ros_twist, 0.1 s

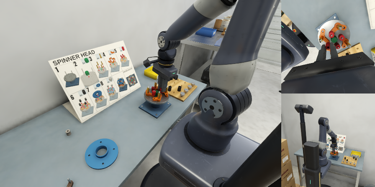R 318 -73 936, 0 0 -100, 96 -28 0, 16. Base. Camera 43 424 1314, 51 -62 -60, -76 -65 3

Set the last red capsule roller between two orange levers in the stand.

twist: {linear: {x: 0.002, y: -0.004, z: -0.039}, angular: {x: 0.00, y: 0.00, z: 0.00}}
gripper: {position: 0.000}
cmd_vel: {linear: {x: 0.000, y: 0.000}, angular: {z: 0.00}}
